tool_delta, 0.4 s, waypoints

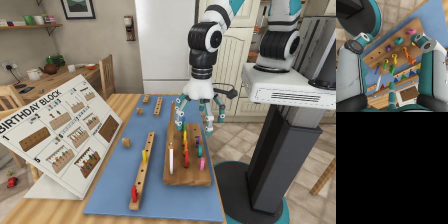R 96 297 456, 0 100 0, -100 0 5, 139, tips 0 -77 147, 73 -24 147, 46 63 147, -46 63 147, -73 -24 147. Base. Camera 473, -1 51 86, 100 2 0

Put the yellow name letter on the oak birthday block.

R522531489500500499474t500509499i484505499m490486499r510486499l516505499 B500500500
